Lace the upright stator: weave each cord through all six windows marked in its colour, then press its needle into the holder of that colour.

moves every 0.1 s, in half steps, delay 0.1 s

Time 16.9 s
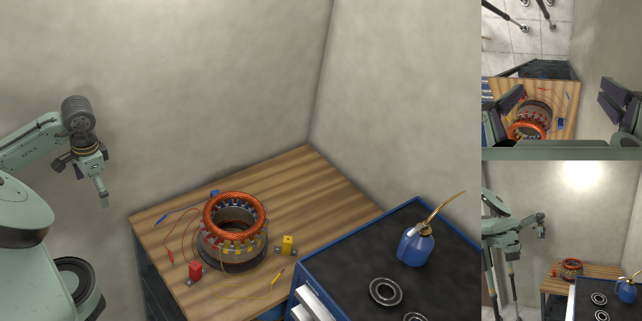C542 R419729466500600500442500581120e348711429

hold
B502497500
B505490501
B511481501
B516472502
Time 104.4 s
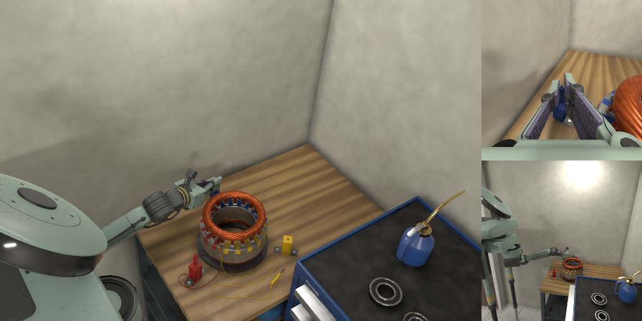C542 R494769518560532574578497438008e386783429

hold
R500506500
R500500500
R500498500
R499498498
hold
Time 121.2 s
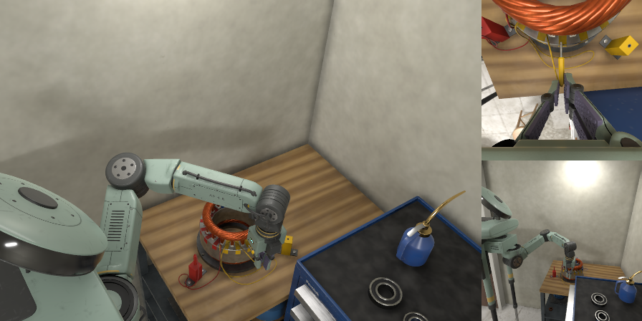C542 R530769444497600506589500546008e444710462

hold
R486500530e474502500
R472500557497502500500e459508500
R469500559497502500500
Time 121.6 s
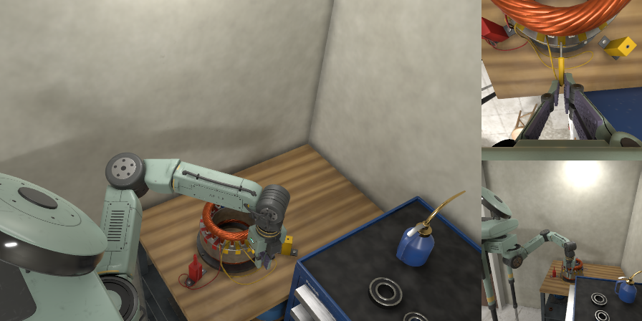C542 R528769448497600507589500546008e440711462

R479500541
R489502522
R495502509501500502510
R498502501500500500506
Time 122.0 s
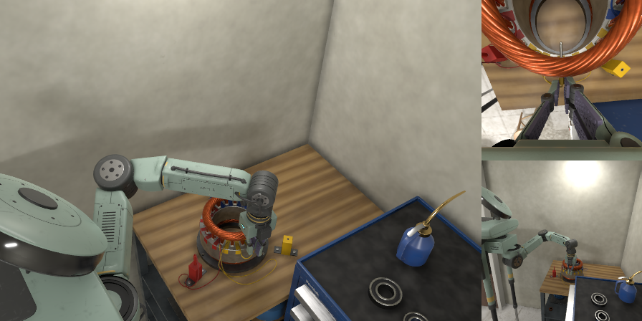C542 R524769456497600505589500545008e436713462

R500500500
hold
R500494500
R502470496
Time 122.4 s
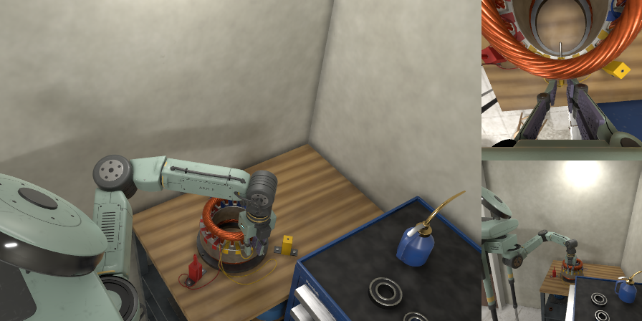C542 R524769456497600505589500545018e436713462

R503444495e505470491
R500432500496500498500e498470488
R493436514492500496503e488484492
R479460541488498495500e470506498
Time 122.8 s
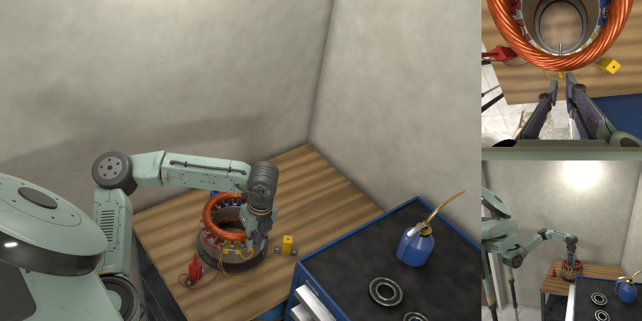C542 R524758455498600504589500545014e435708460

R468480565488498495500e460520502
R459502580488498495500e454532504
R460520577488498495500e461540506
R475556549491498495500e471544508
